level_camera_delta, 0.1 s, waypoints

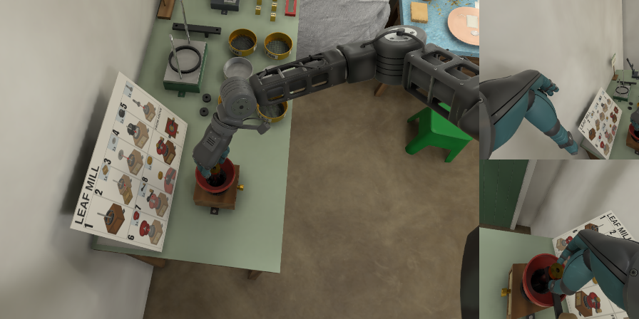R -59 838 323, -1 100 0, -66 -1 -75, 21, tips 15 21 124, 15 71 125, 7 44 74, -10 40 66. L -214 319 -7, 1 94 33, 69 23 -69, 96, tips 15 12 123, 21 -106 124, 4 -106 125, -13 -107 122. Camera 1022, 1 92 38, 100 -1 0

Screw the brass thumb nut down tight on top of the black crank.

R500500500500500500493t500507500i500497500m500500500r500500500 L500500500
